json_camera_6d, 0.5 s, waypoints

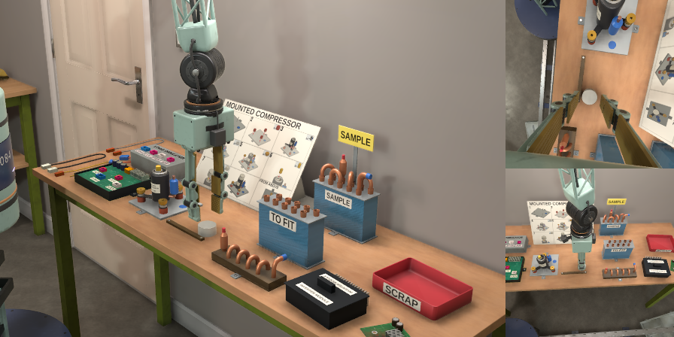R -113 91 1692, 0 93 36, 74 -24 62, 56. Base. Camera 1458, 0 -94 -35
{"arm": {"position": [-0.113, 0.091, 1.692], "rotation": [-0.668, -0.268, 0.694, 0.744, -0.236, 0.625], "gripper": 0.056}, "base": [0.000, 0.000, 0.000]}

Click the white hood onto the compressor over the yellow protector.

{"arm": {"position": [-0.110, 0.123, 1.701], "rotation": [-0.668, -0.262, 0.697, 0.744, -0.237, 0.624], "gripper": 0.056}, "base": [0.000, 0.000, 0.000]}
